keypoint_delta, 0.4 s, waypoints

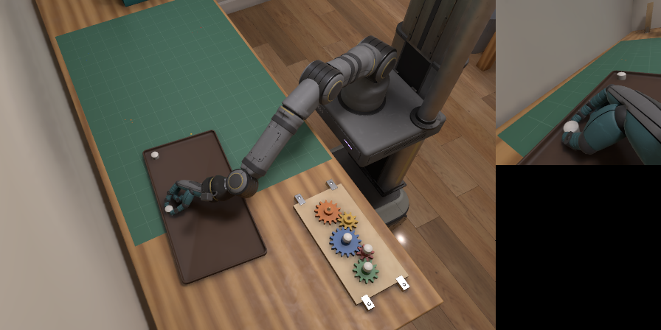R -214 993 531, -65 58 -49, -61 0 80, 8, tips 13 25 104, 13 53 105, 5 37 56. Base. Camera 1010, -1 83 56, 100 1 0

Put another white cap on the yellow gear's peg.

R547455496498500505507500492t500507499i501492498m500500498 B500500500
